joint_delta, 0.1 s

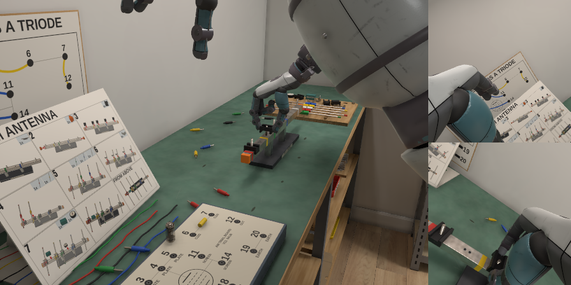R joints 98 34 -98 118 35 -80 91, 641 11 124, 4 0 -100, 100 4 4, 16, tips 22 33 153, 23 83 154, 9 56 79. L joints 34 58 28 114 69 -78 1, 625 548 452, 42 -7 -91, -89 16 -42, 119, tips 21 14 152, 30 -130 154, 6 -130 154. Torso joints 509. Base. Camera 286 1056 498, 42 -83 -37, -89 -45 0

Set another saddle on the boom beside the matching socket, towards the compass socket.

R495499498497493502501485t501520495i503481494m500500500 Lt500500500
